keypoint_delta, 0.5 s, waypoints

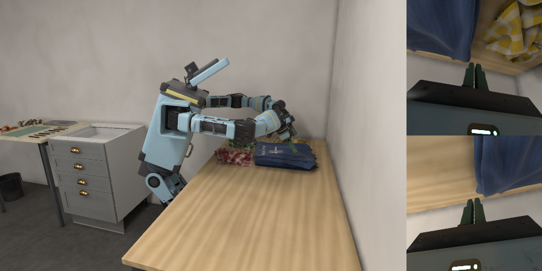R 473 494 1291, 50 85 -16, 32 -1 95, 4. L 583 495 1606, 49 86 -17, 32 0 95, 4. Base. Camera 1448, -1 29 96, 100 5 0

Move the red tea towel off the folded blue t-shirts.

R389379574432529520435529528 L397380487442526524439526515
